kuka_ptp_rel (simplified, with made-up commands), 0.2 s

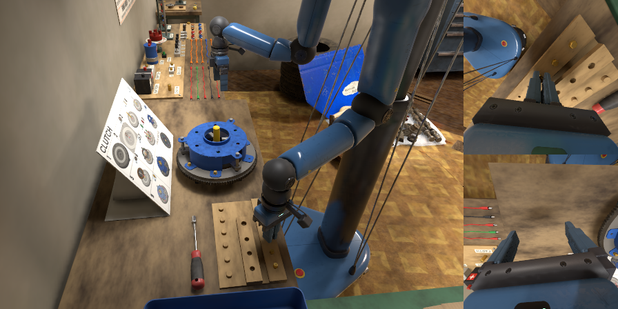R joints 22 -2 108 0 -106 -34, 395 -343 165, -1 0 -100, -20 98 0, 94. L joints 30 -13 97 0 -84 -88, 310 346 43, 0 0 -100, 86 52 0, 9. Torso joints 836. Base. Camera 476 855 742, -9 -78 -63, -99 10 1

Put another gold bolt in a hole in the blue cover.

R: PTP_REL {A1 -0.06, A2 0.04, A3 -0.06, A4 -0.02, A5 0.01, A6 0.05}
L: PTP_REL {A1 -0.26, A2 -0.54, A3 3.29, A4 0.00, A5 -2.77, A6 0.51}
L: GRIP(0.0)
